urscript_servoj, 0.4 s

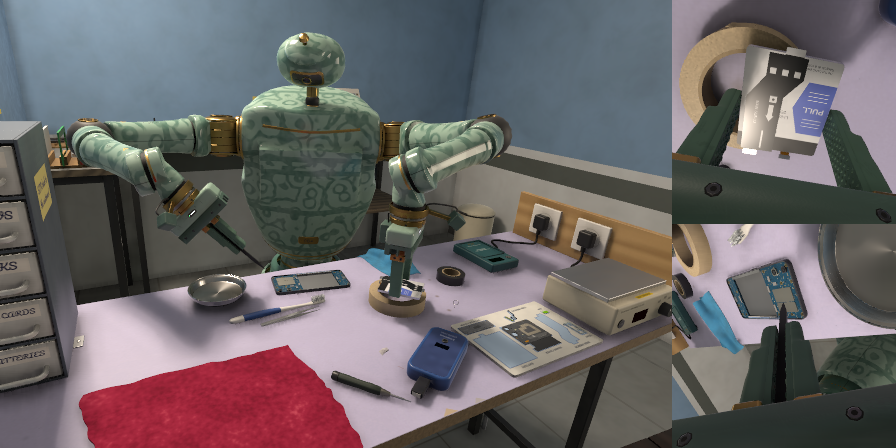R joints 112 59 -95 108 -71 67 -166, 525 -150 97, -5 71 -70, 5 -70 -71, 5. L joints 124 31 -108 88 -106 95 89, 607 163 62, 1 -1 -100, 89 -45 1, 63. Torso joints 139. Base. Camera 1277 -29 419, -94 9 -34, 8 100 5
servoj([1.9559, 1.0338, -1.6651, 1.8855, -1.2372, 1.1693, -2.9006]) # right
rq_move(243) # right
servoj([2.1571, 0.5366, -1.8879, 1.5304, -1.8508, 1.6603, 1.5449]) # left
rq_move(109) # left
set_torso([0.139])
set_base([0.000, 0.000, 0.0000])

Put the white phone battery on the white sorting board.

rq_move(255) # right
servoj([2.1571, 0.5517, -1.9471, 1.2893, -1.8105, 1.6694, 0.9979]) # left
rq_move(113) # left
